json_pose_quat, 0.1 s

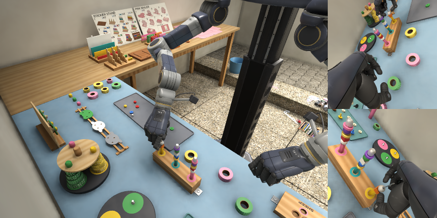R 587 -8 898, 2 1 -100, 89 45 3, 15, tips 17 26 106, 17 68 108, 6 44 72, -10 41 63, -21 39 56. L 471 320 942, 1 -2 -100, -66 75 -2, 11, tips 18 -29 106, 17 -65 108, 7 -44 74, -10 -40 66, -22 -39 60. Base. Camera 907 356 1444, -53 -58 -62, -74 67 0
{"right": {"position": [0.587, -0.008, 0.898], "rotation": [0.007, 0.526, 0.850, 0.011], "gripper": 0.015, "thumb": [0.017, 0.026, 0.106], "index": [0.017, 0.068, 0.108], "middle": [0.006, 0.044, 0.072], "ring": [-0.010, 0.041, 0.063], "little": [-0.021, 0.039, 0.056]}, "left": {"position": [0.471, 0.320, 0.942], "rotation": [0.003, -0.354, 0.935, -0.011], "gripper": 0.011, "thumb": [0.018, -0.029, 0.106], "index": [0.017, -0.065, 0.108], "middle": [0.007, -0.044, 0.074], "ring": [-0.010, -0.040, 0.066], "little": [-0.022, -0.039, 0.060]}, "base": [0.000, 0.000, 0.000]}

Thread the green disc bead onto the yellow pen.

{"right": {"rotation": [0.007, 0.526, 0.850, 0.012], "thumb": [0.017, 0.026, 0.107], "middle": [0.006, 0.044, 0.073], "ring": [-0.010, 0.041, 0.065], "little": [-0.021, 0.039, 0.059]}, "left": {"index": [0.018, -0.065, 0.108], "little": [-0.021, -0.039, 0.060]}}
